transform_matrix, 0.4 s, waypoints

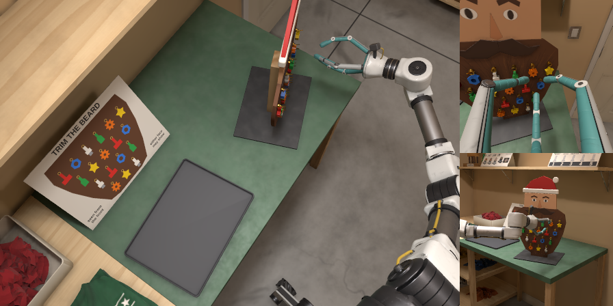R 638 -627 262, 90 35 -26, 19 -85 -49, 38, tips 0 -25 199, 22 13 199, -22 13 199. Base. Camera 195 87 1415, 31 -23 -93, -66 -75 -3
matrix: 0.392 0.188 0.901 0.638 -0.388 -0.854 0.347 -0.627 0.834 -0.485 -0.262 0.262; gripper: 0.038; thumb: 0.000 -0.025 0.199; index: 0.022 0.013 0.199; middle: -0.022 0.013 0.199
base: 0.000 0.000 0.000

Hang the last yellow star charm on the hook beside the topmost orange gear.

matrix: 0.324 0.262 0.909 0.561 -0.410 -0.827 0.385 -0.588 0.852 -0.498 -0.161 0.243; index: 0.021 0.012 0.199; middle: -0.022 0.012 0.199
